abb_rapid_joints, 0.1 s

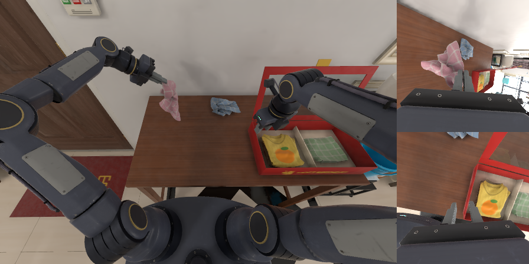R joints 7 -3 16 113 -23 64 -3, 375 -235 214, 19 0 -98, 32 -95 6, 30. L joints 30 36 47 72 -3 62 12, 592 151 260, 26 -68 -68, 1 -70 71, 2. Torso joints 427. Base. Head 0 54. Camera 45 1 651, 58 0 -81, 0 -100 0
T_ROB_R: MoveAbsJ [6.6,-3.3,15.9,112.8,-22.7,64.1,-2.7], vmax, fine, tool0;
T_ROB_R: g_MoveTo 29.7;
T_ROB_L: MoveAbsJ [30.0,35.7,46.9,71.7,-3.5,62.5,11.7], vmax, fine, tool0;
T_ROB_L: g_MoveTo 2.2;
Set_torso [427.5];
Set_base [0.0,0.0,0.0];
Set_head [0.1,54.3];

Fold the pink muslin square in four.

T_ROB_R: MoveAbsJ [7.0,-3.3,15.3,112.8,-22.6,64.8,-5.3], vmax, fine, tool0;
T_ROB_L: MoveAbsJ [27.5,32.4,47.2,74.0,-2.6,61.7,15.4], vmax, fine, tool0;
T_ROB_L: g_MoveTo 0.0;
Set_base [0.1,0.3,0.0];
